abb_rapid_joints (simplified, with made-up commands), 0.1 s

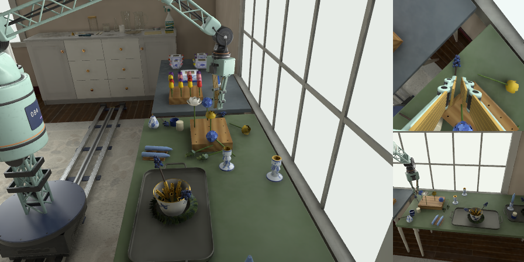R joints -5 67 61 -3 56 -31, 1020 76 91, -6 -5 -100, 62 -78 0, 14. Torso joints 158. Base. Camera 849 -1296 689, 4 88 -48, 100 -6 -3
MoveAbsJ [-5.3,66.7,61.1,-3.2,55.7,-31.4], v10, fine, tool0;
g_MoveTo 14.0;
Set_torso [157.6];
Set_base [0.0,0.0,0.0];

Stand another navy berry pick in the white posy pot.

MoveAbsJ [-6.1,67.7,61.4,-2.6,54.4,-31.4], v200, fine, tool0;
Set_base [0.0,-0.2,0.0];
